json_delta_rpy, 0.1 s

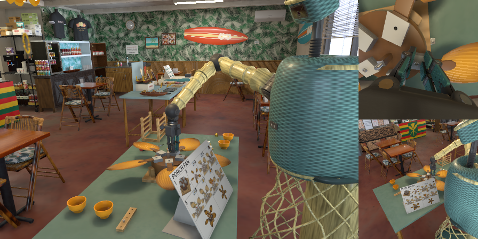R 580 -469 894, 0 0 -100, -74 -68 0, 22. Base. Camera 752 984 1491, -14 -95 -27, -99 15 -2

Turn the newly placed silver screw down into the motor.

{"arm": {"position": {"x": 1.3, "y": 2.6, "z": 0.0}, "rotation": {"roll": 0.0, "pitch": 0.0, "yaw": 11.2}}}
